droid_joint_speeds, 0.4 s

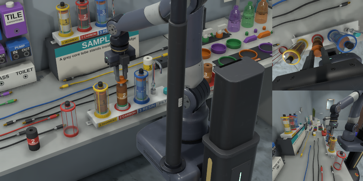R joints -24 8 110 0 62 -155, 338 126 973, 0 0 -100, 0 -100 0, 23. Torso joints 461. Base. Camera -965 821 1949, 70 -41 -58, -52 -86 -2

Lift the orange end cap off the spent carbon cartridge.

[0.00, -0.15, -0.18, 0.00, 0.33, 0.00, 1.00, 0.000, 0.000, 0.000, 0.000]
